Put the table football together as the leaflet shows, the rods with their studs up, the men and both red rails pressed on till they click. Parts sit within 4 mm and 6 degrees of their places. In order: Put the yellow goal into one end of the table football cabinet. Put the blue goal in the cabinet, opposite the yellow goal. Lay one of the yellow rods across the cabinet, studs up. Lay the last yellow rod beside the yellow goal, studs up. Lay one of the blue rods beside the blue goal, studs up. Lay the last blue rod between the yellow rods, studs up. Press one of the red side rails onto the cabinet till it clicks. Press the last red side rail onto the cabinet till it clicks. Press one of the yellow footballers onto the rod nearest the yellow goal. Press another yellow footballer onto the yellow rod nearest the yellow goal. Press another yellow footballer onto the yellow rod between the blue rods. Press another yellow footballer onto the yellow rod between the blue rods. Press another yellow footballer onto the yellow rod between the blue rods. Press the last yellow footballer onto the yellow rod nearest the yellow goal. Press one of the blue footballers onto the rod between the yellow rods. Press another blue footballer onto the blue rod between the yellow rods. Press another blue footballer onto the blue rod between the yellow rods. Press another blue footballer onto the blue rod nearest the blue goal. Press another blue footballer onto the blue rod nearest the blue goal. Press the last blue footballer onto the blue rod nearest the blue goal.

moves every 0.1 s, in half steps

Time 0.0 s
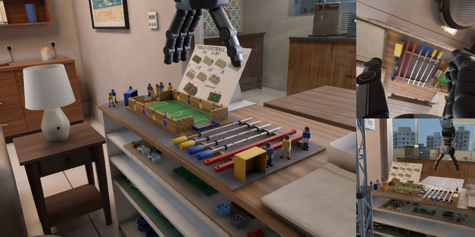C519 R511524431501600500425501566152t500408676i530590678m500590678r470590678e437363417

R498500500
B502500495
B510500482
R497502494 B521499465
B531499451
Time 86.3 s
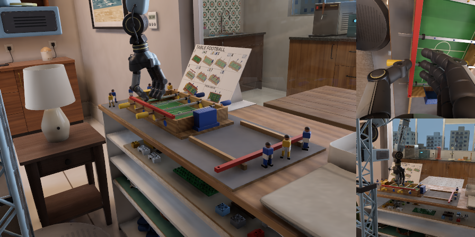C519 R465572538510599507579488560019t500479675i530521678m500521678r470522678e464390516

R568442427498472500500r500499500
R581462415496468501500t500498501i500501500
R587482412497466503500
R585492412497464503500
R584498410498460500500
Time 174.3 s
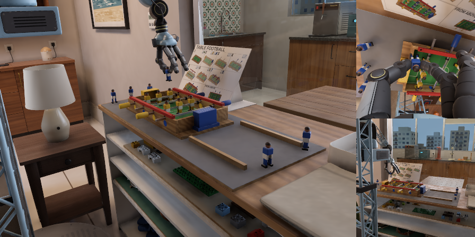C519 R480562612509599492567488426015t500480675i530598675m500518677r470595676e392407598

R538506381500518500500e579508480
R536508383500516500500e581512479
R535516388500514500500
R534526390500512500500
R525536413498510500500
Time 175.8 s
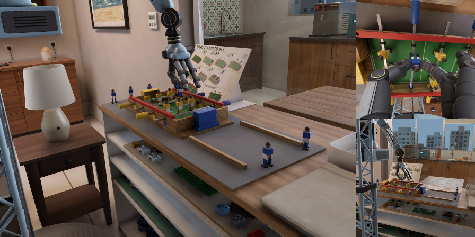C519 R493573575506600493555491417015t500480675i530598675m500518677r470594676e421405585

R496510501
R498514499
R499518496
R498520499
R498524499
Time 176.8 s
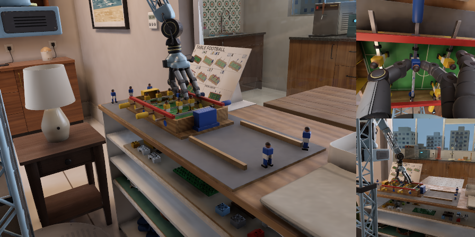C519 R493583575506600493555491417015t500480675i530598675m500518677r470594676e427412586

R500512498
R498510499
R497510497
R497510497
hold
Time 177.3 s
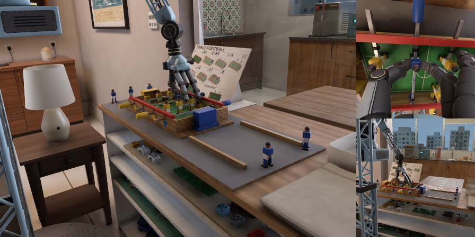C519 R493585575506600493555491417015t500480675i530598675m500518677r470594676e427413586

hold
Rt500514495m500481493
R498506499t500505498m500493498
R498504499t500499500m500500501
Rm500501500
R497502497t500499500
R499496496t500499500m500500499
R500476498t500497500m500502499
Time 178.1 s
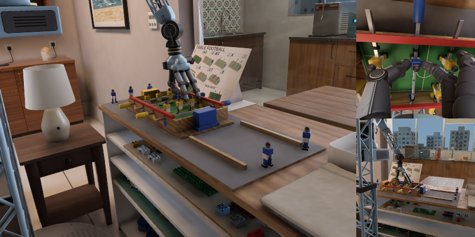C519 R493584575506600493555491417020t500478675i530598675m500521677r470594676e427413586

R496448501500498500500t500494500i500509495m500505500r500510495
R490416511500496500500t500494500i500515491m500506500r500517491
R481398523500494500500i500520487m500504501r500517491
R469402549500492498500i500516488r500516489
R457418573498492499500i500510492r500514489e408490536
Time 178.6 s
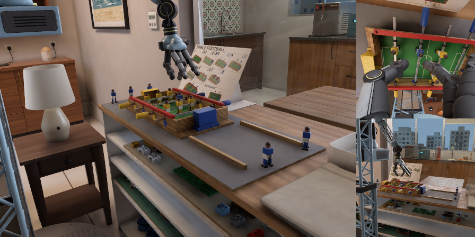C519 R488561582507600493559491420032t500472675i530619662m500526678r470615665e413398585

R446440594498492499500t500500501i500505496r500511491e409512546
R438460605498490500500e417524546
R437478609498488500500i500505496e430538547
R435492610498490499500i500503497r500502499
R436500612500490498500
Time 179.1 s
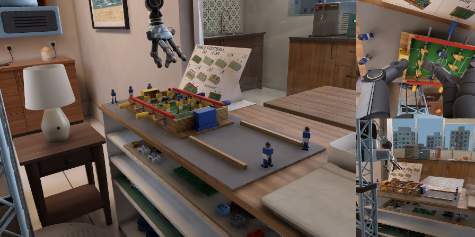C519 R473553610508599492566488426032t500472676i530623659m500526678r470625657e387398594

R433504610500490498500i500502498
R437510607500490500500i500504496
R437518607500490500500e465570542
R440536604500490498500
R444552597500490498500
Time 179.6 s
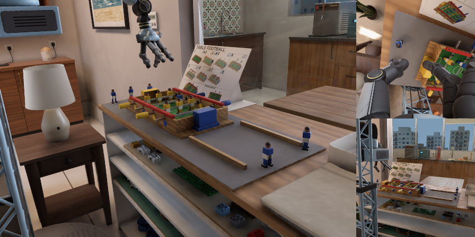C519 R457559639510599491572487432032t500472676i530622659m500526678r470625657e370408602

R457578573500492500500
R473594546500494500500
R487586520
R495560505502498500500
R499530496
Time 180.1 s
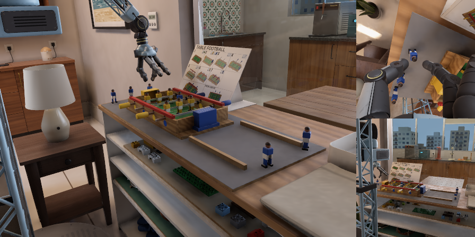C519 R451578648510599490575486435032t500472676i530622659m500526678r470625657e369426609

R499510496
hold
R498500499502500500500
R500500498
hold
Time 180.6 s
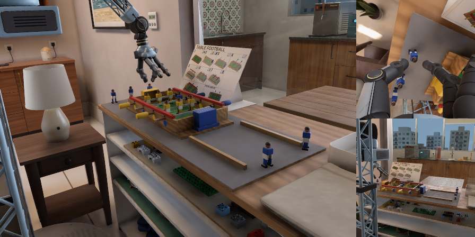C519 R452578648511599492575487435032t500472676i530622659m500526678r470625657e370426609

hold
hold
R498512499
R497528497500498500500e524550512
R497540497e526558514
R498540499500498500500
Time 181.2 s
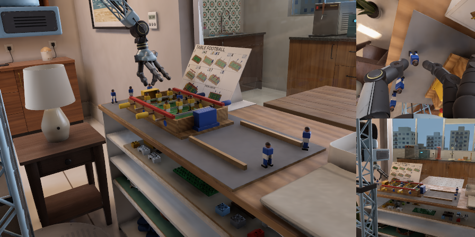C519 R451584648510599491576486436032t500472676i530622659m500526678r470625657e370430610

R500532498
R499526496
R498516499
hold
hold
hold
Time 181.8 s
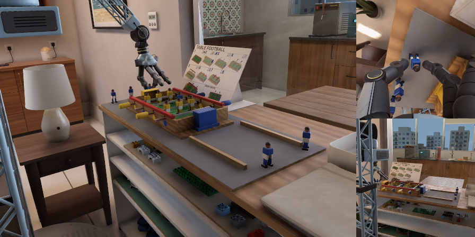C519 R451589648510599492576487436032t500472676i530622659m500526678r470625657e372434611

Rt500504500i500503497m500497501
Rt500506500m500496501
Rm500495500
Rt500506500i500503497m500494500
Rt500506500m500494500
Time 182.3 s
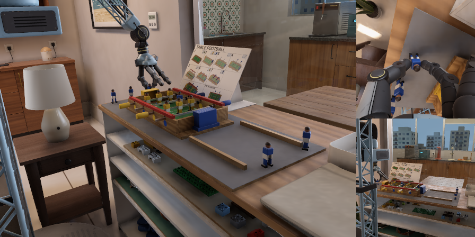C519 R451589648510599492576487436020t500478676i530621660m500521678r470625657e372434611

Rt500506500m500494500
Rt500504498m500494497
Rt500510495i500501499m500483492r500496503
Rt500517492i500497503m500473487r500492506
Rt500519492i500493505m500472487r500493506
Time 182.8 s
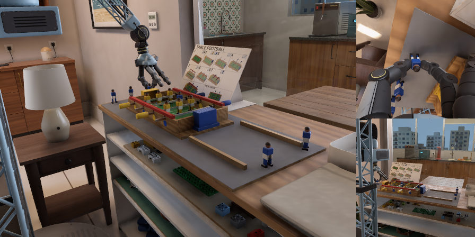C519 R451589648510599492576487436015t500480676i530618663m500519677r470619661e372434611

R500486498i500493506r500492506
R500462498i500492505r500492506
R501430489502504500500i500492505r500492506
R507406471502508500500i500492505r500492505
R519404444500510500500i500492505r500492505
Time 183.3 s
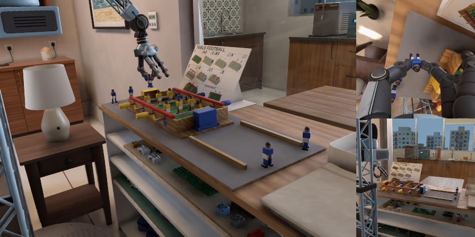C519 R453573644511599493574487433015t500480676i530606671m500519677r470608670e370422608

R529422414500510500500i500492504r500492505e534448479
R537446394500512500500r500492504
R538468383499512502500i500496502
R539482378499512502500i500495502
R543494377500514500500r500496502
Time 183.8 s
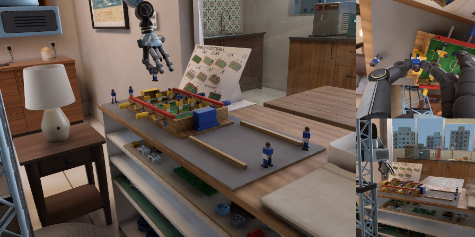C519 R463562615509599492566488426015t500480676i530596676m500519677r470598675e379404599

R541498378500514500500e580498483
R541500378500514500500
R541504380498512500500
R543508377498512500500
R541516380500512500500
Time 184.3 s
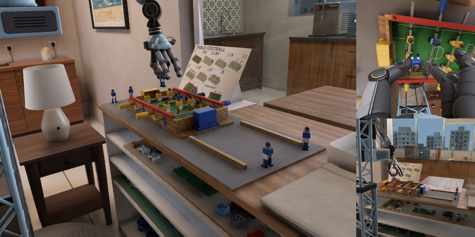C519 R475563583508599491557488419015t500480676i530595676m500519677r470595676e398396590

R539526387500510500500
R528538410500506500500e593538484
R516546448500504500500e568552501
R503538479e541552514
hold
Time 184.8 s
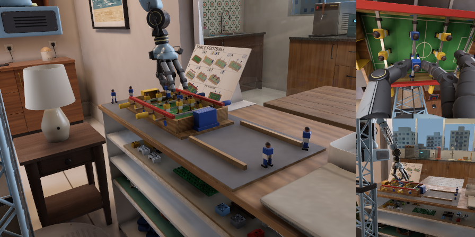C519 R480572567507599490553488416015t500480676i530595676m500519677r470595676e419398582

R498504499
hold
hold
hold
R498506499502500501500
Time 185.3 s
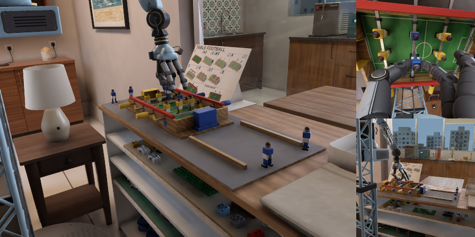C519 R480572567507599490553488416015t500480676i530595676m500519677r470595676e419399583

R498512499
R500516498502500501500
R498516499
R498516499
R498520499
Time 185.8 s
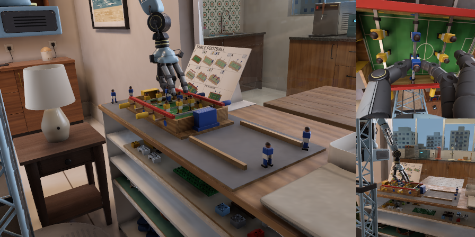C519 R480576567506599491554489416015t500480676i530595676m500519677r470595676e422400582

R498524499
R498528499
R497530497
R497528497
R498522499
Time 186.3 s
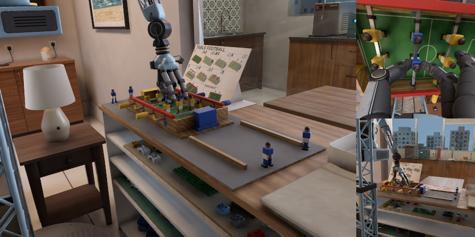C519 R480582567506599491554489416015t500480676i530595676m500519677r470595676e427405582

R500516498
R500514498
R498512499
R495512497
R495514497
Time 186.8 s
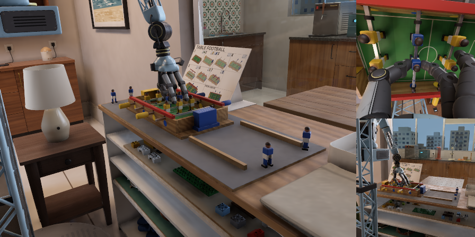C519 R481584568506599492553489416015t500481675i530595676m500519677r470595676e429407581

R495514497
R495514497
hold
hold
R495500497
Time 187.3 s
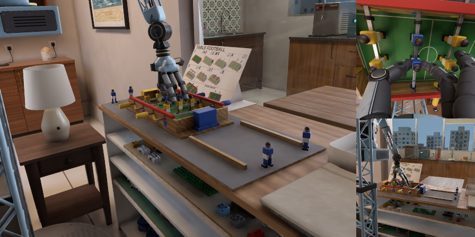C519 R481584568506599492554490416015t500481675i530595676m500519677r470595676e429407581

R495488497
R497490497
R497494497
hold
hold
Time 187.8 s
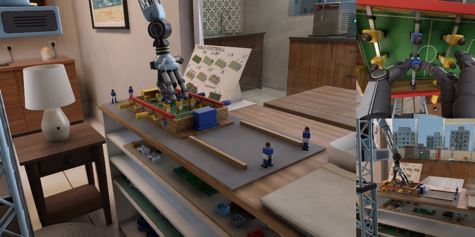C519 R480582567506599491554490416015t500481675i530595676m500519677r470595676e428405581

hold
hold
hold
R497504497
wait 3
R495506497505502495500
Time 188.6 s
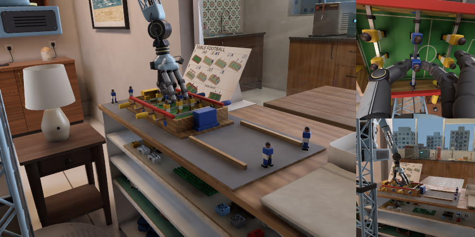C519 R480582567506599491554490416015t500481675i530595676m500519677r470595676e428405581

R493508496506502490500
R496508493
R497508495
R496510499502500500500
R495510497
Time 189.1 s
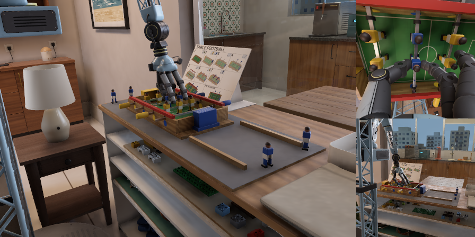C519 R480584568510599494553489416015t500481675i530595676m500519677r470595676e435402574

R496512493
R495514495
R495516497
R495514495
R495514495
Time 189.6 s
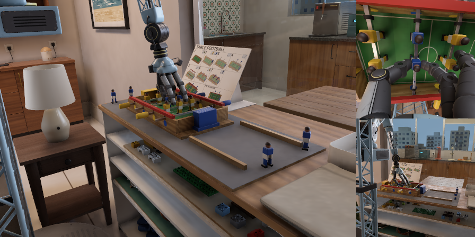C519 R480585567511599494552489416015t500481675i530595676m500519677r470595676e438403572

hold
hold
R495512495t500513495m500479492
R495510495t500505498m500493498
R495508495t500499500m500500501
Rm500501500
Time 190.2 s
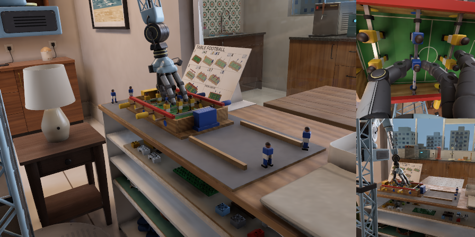C519 R480585567511599494553489416018t500480675i530595676m500520678r470595676e438403572

R495506495t500499500
R495500495t500499500m500500499
R497478497t500497500m500502500
R496450499t500493500i500510495m500505500r500510495
R493416504t500492500i500519489m500506500r500517491e406476551
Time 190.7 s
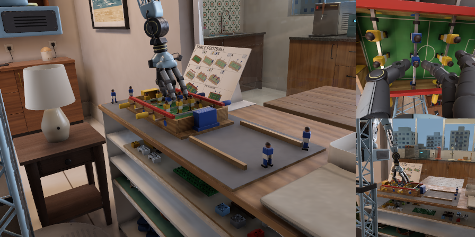C519 R480577567510599494552490415026t500475675i530599674m500524678r470600674e432399574

R485400514502502500500t500495500i500520488m500503500r500522486e389468551
R462424545500508500500i500519488r500518487e396482552
R437462578499514502500i500513491r500510492e413504553
R427490595499518502500i500508494r500507494e426524556
R426500596499522502500i500504497r500504496e435532554
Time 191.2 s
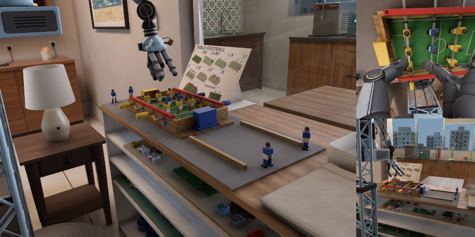C519 R467563584509599493543490410032t500472675i530624658m500526678r470622659e407389581

R427502593499524502500r500503497e430540557
R427502593499526502500r500502498e419550564
R426502598499526502500i500501499e415556563
R424502598499528502500i500502498
R426502598499528502500
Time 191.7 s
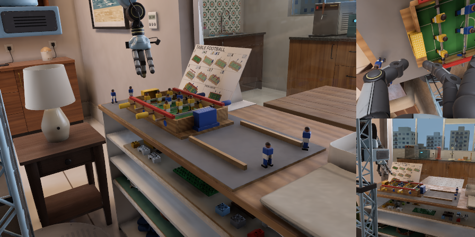C519 R448563610504599490520489403032t500472675i530623659m500526678r470624657e382396594

R426502598499526502500
R425502600499524502500
R426504598498522500500
R436530580498518500500
R453564560500514500500
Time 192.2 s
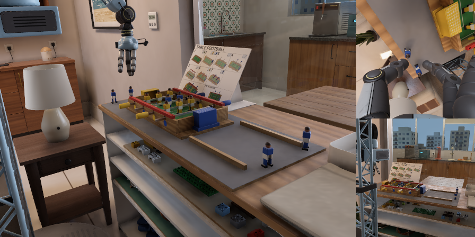C519 R429567634501599486500486401032t500471675i530623659m500526678r470624657e360407602

R475576531500508502500
R492564510
R499538496
hold
hold
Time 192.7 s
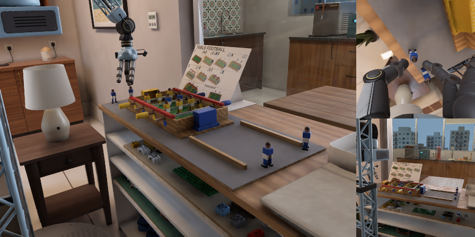C519 R427579637500599486498486401032t500471675i530623659m500526678r470624657e361418606

hold
hold
hold
R500500500
hold
hold
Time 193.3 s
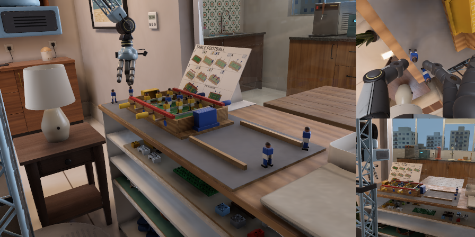C519 R428578637500599487498487401032t500471675i530623659m500526678r470624657e362418606

hold
R500514498500502500500
R500528498500504500500
R498538499500504498500e521556519
R498540499e520558520
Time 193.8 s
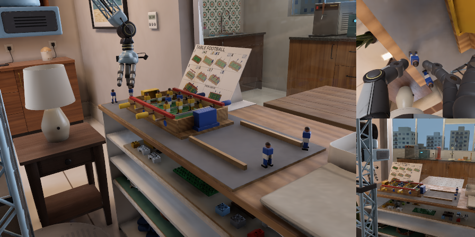C519 R428584637500599486496486401032t500471675i530623659m500526678r470624657e362422608

R495536497500502500500
R500526498
R500514498
hold
hold
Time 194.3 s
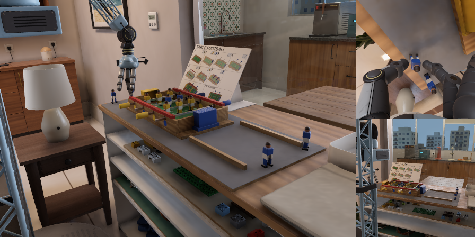C519 R428589637499599486495486401032t500471675i530623659m500526678r470624657e363426609

hold
Rt500501500i500502498m500499500
Rt500504500m500496500
hold
Rt500504500m500496500
Rt500504500m500496500
Rt500504500m500496500
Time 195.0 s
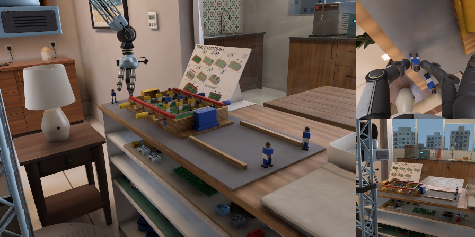C519 R428589637499599486495486401021t500477675i530622660m500521678r470624657e363426609

Rt500504500m500496500
Rt500501500m500499500
Rt500505498i500501499m500491496r500498502
Rt500512495i500498502m500480491r500495505
R498498499t500518492i500494505m500473487r500493506
R498476499500498500500t500517493i500492506m500474489r500492506
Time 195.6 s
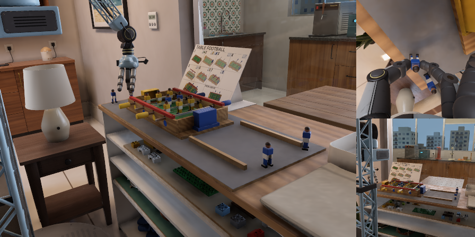C519 R428589637499599486495486401015t500479675i530619662m500518676r470621661e363426609

R501446496502494500500i500491506r500492506
R509416479502488500500i500493505r500492506
R520402456500484500500i500492505r500492505
R533412429500482500500i500492505r500492505
R544434406500480500500r500492505
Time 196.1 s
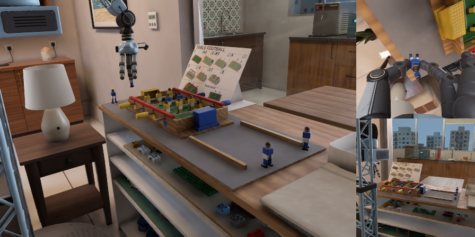C519 R432568628501599488507488401015t500479675i530606671m500517677r470608670e364407601

R553460391500478500500i500494503r500492505e578456474
R555476387500476500500i500495502r500492504e589468475
R555490385500474500500e601476474
R555498385500474500500t500517493i500495502m500475489r500496502e608484472
R555502387500476500500i500495502r500496501
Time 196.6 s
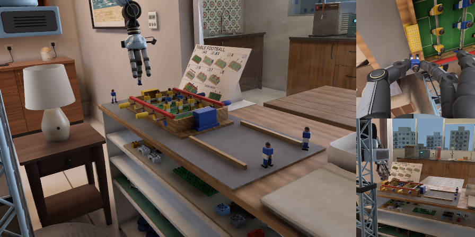C519 R447562599504599489529489405015t500479675i530598674m500517677r470598675e384391590

R554502387498478500500
R551504392500480500500e606502469
R550508396500480500500e596510473
R549516401500482500500e586524482
R547526401500484500500e582538489
